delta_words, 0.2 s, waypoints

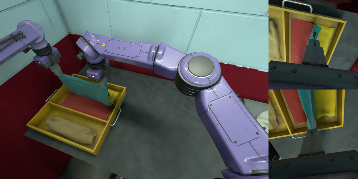R -143 444 378, 0 100 0, 33 0 94, 3. L -389 446 463, 0 100 0, 32 0 95, 3. Base. Head -3 52. Camera 642, 0 78 62, 100 0 0

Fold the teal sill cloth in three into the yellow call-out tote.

R left 7 down 23 near 21 tipaway 0 open 1 L left 7 down 23 near 21 tipaway 0 close 1 B500500500 E500500
